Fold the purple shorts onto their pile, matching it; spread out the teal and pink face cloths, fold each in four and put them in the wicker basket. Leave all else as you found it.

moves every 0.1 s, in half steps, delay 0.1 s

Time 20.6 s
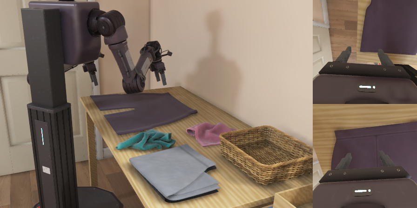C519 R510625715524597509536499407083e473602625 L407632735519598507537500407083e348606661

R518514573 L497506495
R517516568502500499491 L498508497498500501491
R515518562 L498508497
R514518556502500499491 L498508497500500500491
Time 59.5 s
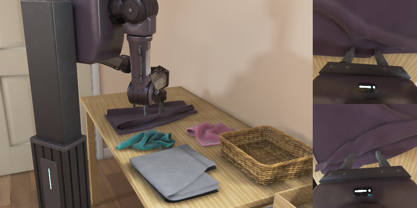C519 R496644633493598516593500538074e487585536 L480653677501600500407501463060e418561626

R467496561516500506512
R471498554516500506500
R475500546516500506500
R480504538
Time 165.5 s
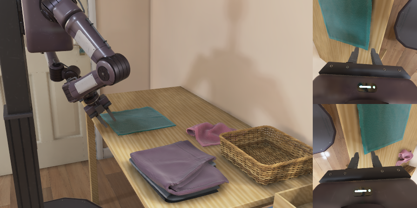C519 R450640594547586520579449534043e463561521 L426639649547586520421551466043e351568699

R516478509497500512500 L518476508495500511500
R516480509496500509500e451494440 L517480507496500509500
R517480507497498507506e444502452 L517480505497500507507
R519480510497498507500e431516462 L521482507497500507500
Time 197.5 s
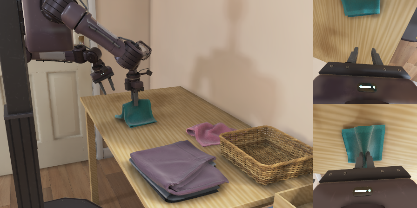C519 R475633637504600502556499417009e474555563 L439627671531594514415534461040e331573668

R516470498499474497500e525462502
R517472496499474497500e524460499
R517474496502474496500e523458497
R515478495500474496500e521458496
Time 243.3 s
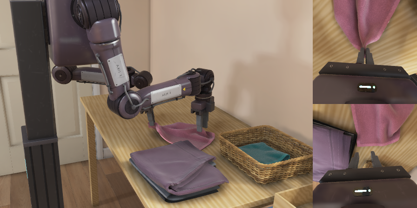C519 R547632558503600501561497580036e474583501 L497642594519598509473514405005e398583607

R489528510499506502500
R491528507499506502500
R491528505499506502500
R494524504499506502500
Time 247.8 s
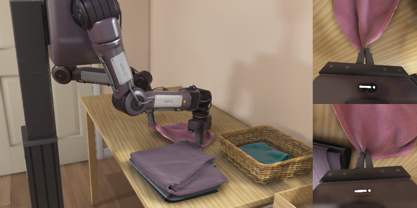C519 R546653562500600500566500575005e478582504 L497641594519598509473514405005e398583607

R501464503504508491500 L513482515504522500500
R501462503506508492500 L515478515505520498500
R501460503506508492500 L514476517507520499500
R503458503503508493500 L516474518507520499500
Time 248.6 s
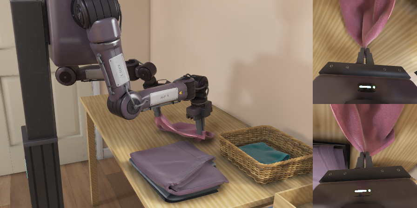C519 R548637564512599505574487566005e474584499 L504632601524597510447522418005e402585604

R505452504509510489500 L525460524512518492500
R507452505507512488500 L526458525511518494500
R507452505507512488500 L529454528511518494500
R507448505509512489500 L532452527510520491500
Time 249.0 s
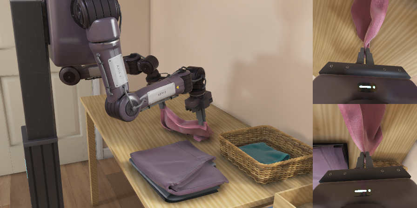C519 R549627565522597510577477559005e473584496 L510624607530594514437531428005e406585606

R507448505509512489500 L533450525510520491500
R507448503510512487500 L531448524511518494500
R509446504510510487500 L530448526511518494500
R509448504509510489500 L529450524512518492500
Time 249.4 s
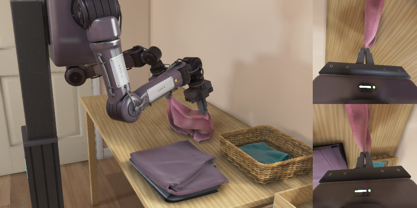C519 R551616566532594514580466550005e475584492 L517613613537591517430540441005e412585605

R510448507507508488500 L530450522510514491500
R510446507507506488500 L527450523509510493500
R512446507507504490500 L526452520508508492500
R512446507507504490500 L527450518508508491500
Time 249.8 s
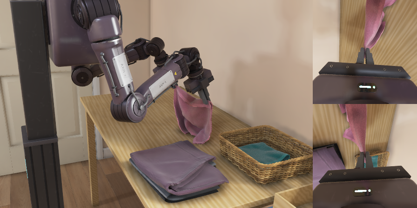C519 R553604568541590518579456542005e479583490 L524602618544588519426547452005e418585604

R515444506507504488500 L527450518510508491500
R515446505509504489500 L527448518509508493500
R515446506509504489500 L527448518508508492500
R517444507507504488500 L526448516508506492500
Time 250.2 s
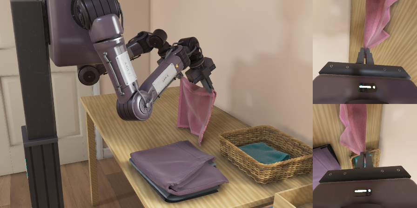C519 R557593569548585521576447537005e483582489 L531591623550584522426555460005e425584604

R517442507507504488500 L526448516509506493500
R517446507507504490500 L524452515509508493500
R510468502 L514470508
L502488501502502496500
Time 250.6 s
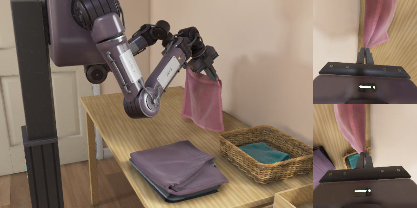C519 R561581571556579524573439532005e489580490 L537580627555580524427561468005e433582605

R498496499
R496496498501500498500
hold
R498500499
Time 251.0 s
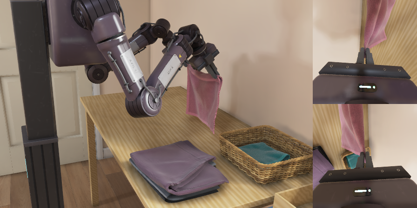C519 R561579571556579524572439532005e489579490 L537579627557579524428562469005e433582605

hold
hold
L497498501
hold
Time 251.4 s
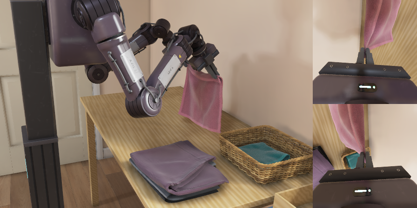C519 R561579571556579524572439532005e489579490 L537579627557579524428562469005e433582605

hold
hold
hold
hold
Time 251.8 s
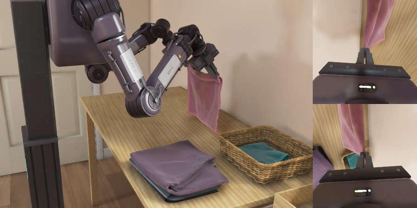C519 R561579571556579524572438532005e489579490 L537579627557579524428562469005e433582605

hold
B498504500
B493515500
L495498502500500500500 B487529500
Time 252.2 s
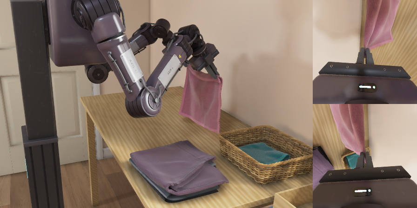C519 R561579571556579525572439532005e489579490 L537579627557579525428562469005e433582605

B482541500
B478548500
B477550500
B480545500
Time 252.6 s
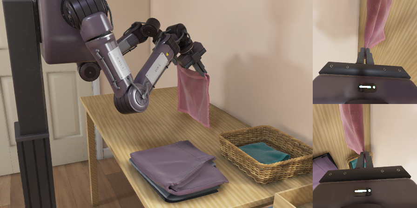C519 R548579584556579525572438532005e476579502 L523579640556579525428561469005e420583616

B484536500
B490523500
hold
L504498491
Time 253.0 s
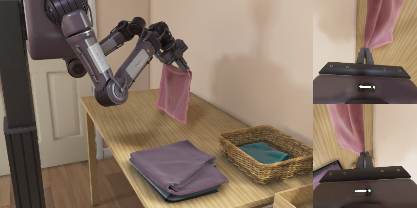C519 R533579597557579524572438532005e462579514 L509579653557579524428562468005e407582630

R503500493502500501500
hold
hold
hold
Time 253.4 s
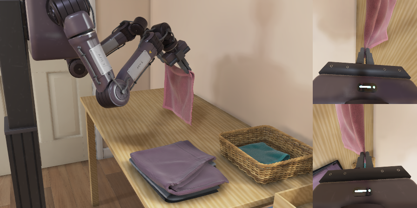C519 R536580595556579525573439531005e462579514 L511579651556579525427561469005e407582629

hold
hold
hold
hold
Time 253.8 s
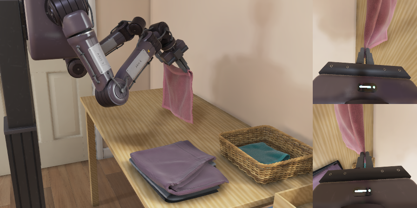C519 R534579596556579524572439532005e462579514 L510579652557579524428562469005e407582629

hold
hold
hold
hold
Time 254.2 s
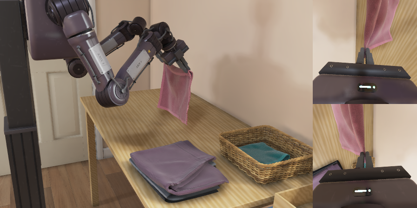C519 R534579596556579525572439531005e462579514 L510579651556579524428562469005e407582629

hold
hold
hold
hold
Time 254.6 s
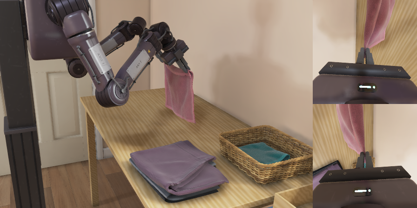C519 R534579596556579525572439532005e462579514 L510579651556579524428562469005e407582629

hold
hold
hold
hold
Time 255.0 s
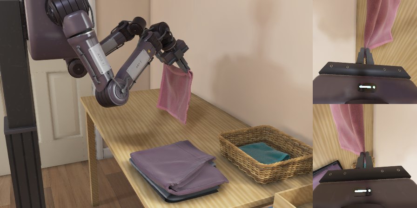C519 R534579596556579525572439532005e462579514 L510579652556579524428562469005e407582629

hold
hold
hold
hold
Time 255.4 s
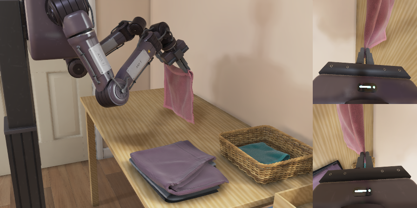C519 R534579596556579525572439532005e462579514 L510579652556579524428562469005e407582629

hold
hold
hold
hold
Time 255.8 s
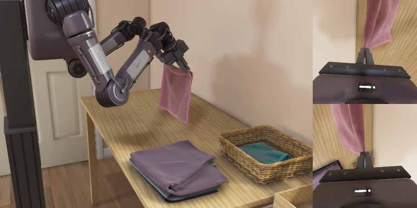C519 R534579596556579525572439532005e462579514 L510579652556579524428562469005e407582629

hold
hold
hold
hold
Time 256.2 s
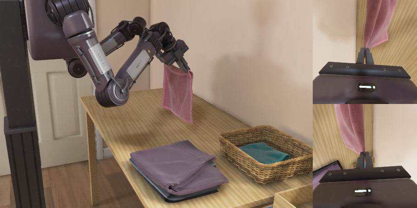C519 R534579596556579525572439532005e462579514 L510579652556579524428562469005e407582629

hold
hold
hold
hold
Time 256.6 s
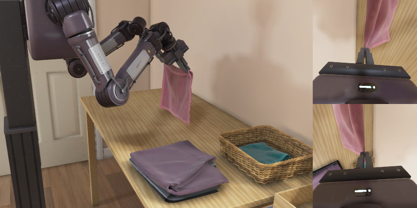C519 R534579596556579525572439532005e462579514 L510579652556579524428562469005e407582629

hold
hold
hold
hold
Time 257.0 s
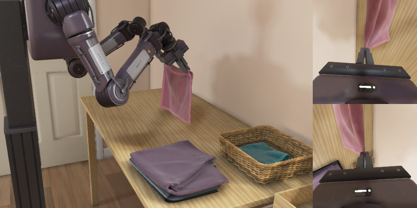C519 R534579596556579525572439532005e462579514 L510579652556579524428562469005e407582629

hold
hold
hold
hold
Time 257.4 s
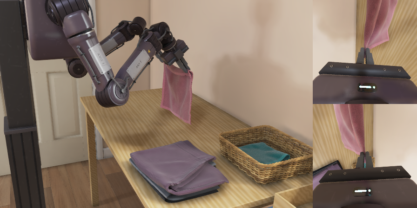C519 R534579596556579525572439532005e462579514 L510579652556579524428562469005e407582629

hold
hold
hold
hold
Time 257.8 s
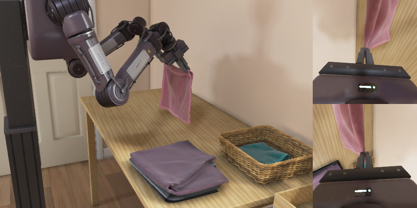C519 R534579596556579525572439532005e462579514 L510579652556579524428562469005e407582629

hold
hold
R487498494500500500500 L486498496500500500500
R479498489 L475500493499500502500
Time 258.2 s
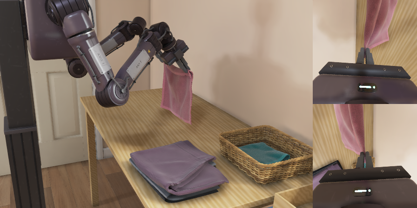C519 R534579596556579525572439532005e462579514 L510579652556579524428562469005e407582629

R472500484499500502500 L470498489
R468500484 L467500486499500502500
R462500481498500504500 L461500485500500504500
R457502479498500506500 L453500482500500504500
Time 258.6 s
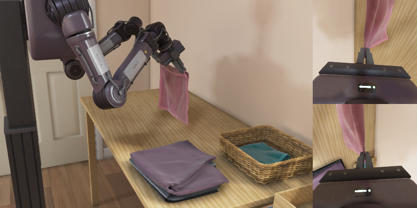C519 R529579593555580524573440532005e460580511 L504579650555580524427560468005e403584624

R445502476498500506500 L444502478498500504500
R436500472498500504500 L438502473498500506500
R431502468498500504500 L430502470498500506500
R430504470498500506500 L428502469498500506500
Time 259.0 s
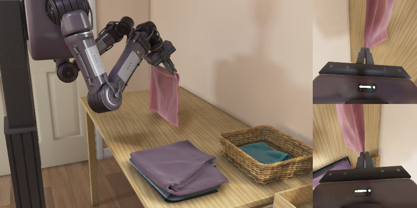C519 R518580588553582523575443533005e457581504 L493580645553582523425557467005e396585615

R432504471498500506500 L433504469498500506500
R436506472498502506500 L436506472498500506500
R442506477498500506500 L443508475498500506500
R450506480498500506500 L452506479498500506500
